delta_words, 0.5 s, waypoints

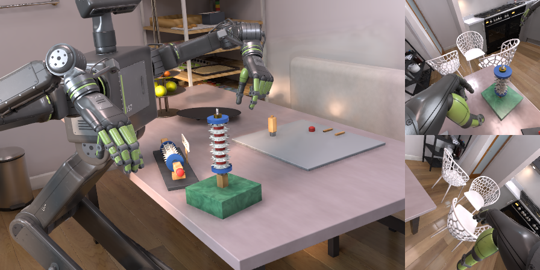R -199 337 951, 0 100 0, 76 0 -65, 96, tips 15 -12 123, 21 106 124, 4 106 125, -13 107 122, -28 104 102. L 97 350 1383, -33 93 -16, -45 0 90, 37, tips 15 -8 124, 15 -77 126, 7 -43 74, -10 -40 66, -21 -39 60. Base. Camera 604, -2 30 95, 100 8 0

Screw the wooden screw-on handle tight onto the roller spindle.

R left 1 L right 38 down 30 away 142 tipaway 6 ccw 35 tipright 5 close 13t500491499i500505500m500499500r500499500l500499500 B500500500
